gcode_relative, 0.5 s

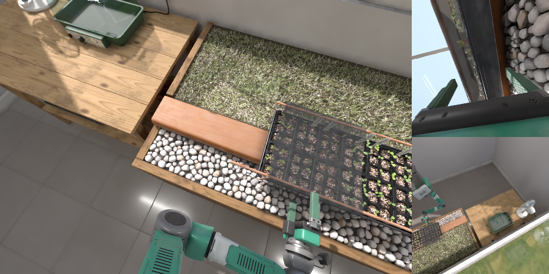R 370 -264 61, 99 0 -17, -17 1 -99, 110. Base. Camera 252 21 632, 34 13 -93, 37 -93 0

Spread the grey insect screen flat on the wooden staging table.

G91 G1 X6.6 Y-0.3 Z19.8
